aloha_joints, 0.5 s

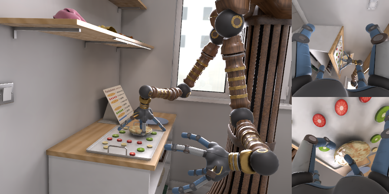R joints 32 29 -90 99 17 -108 130, 522 -33 51, 9 -26 -96, 32 -91 27, 44, tips 0 -32 163, 146 0 157, 0 32 162, -146 0 158. L joints 25 -15 64 96 88 -107 131, 239 561 142, 92 -31 -25, 39 62 67, 195, tips 0 110 179, 110 0 179, 0 -110 179, -110 0 179. Torso joints 518. Base. Camera 213 1417 512, 20 -97 -16, -98 -21 5
[0.444, -0.253, 1.117, 1.677, 1.531, -1.859, 2.284, 1.00, 0.000, 0.110, 0.179, 0.110, 0.000, 0.179, 0.000, -0.110, 0.179, -0.110, 0.000, 0.179, 0.560, 0.506, -1.579, 1.728, 0.297, -1.885, 2.277, 0.22, 0.000, -0.032, 0.163, 0.146, 0.000, 0.157, 0.000, 0.032, 0.162, -0.146, 0.000, 0.158, 0.518, 0.000, 0.000, 0.000]

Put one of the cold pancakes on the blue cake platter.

[0.444, -0.253, 1.117, 1.676, 1.531, -1.859, 2.283, 1.00, 0.000, 0.110, 0.179, 0.110, 0.000, 0.179, 0.000, -0.110, 0.179, -0.110, 0.000, 0.179, 0.566, 0.513, -1.581, 1.737, 0.291, -1.905, 2.272, 0.31, 0.000, -0.041, 0.172, 0.146, 0.000, 0.157, 0.000, 0.040, 0.171, -0.146, 0.000, 0.158, 0.518, 0.000, 0.000, 0.000]
